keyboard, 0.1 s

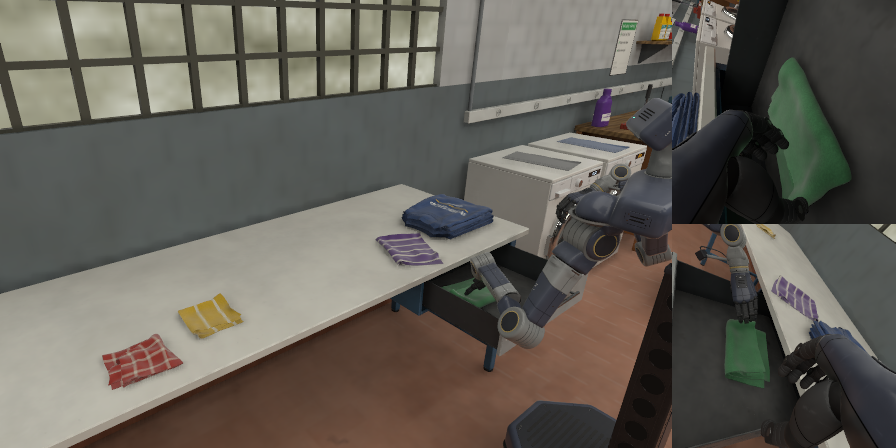R 897 679 1604, -21 98 -1, -98 -21 -5, 51, tips 14 14 125, 21 80 126, 4 80 126, -13 80 122, -27 82 109. L 515 901 1470, -32 85 41, -78 0 -62, 59, tips 15 -12 125, 21 -85 125, 4 -88 125, -13 -87 122, -28 -89 109. Base. Camera 1611, 0 40 92, 100 0 0

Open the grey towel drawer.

L> d1 f5 w3 i3 j2 z2
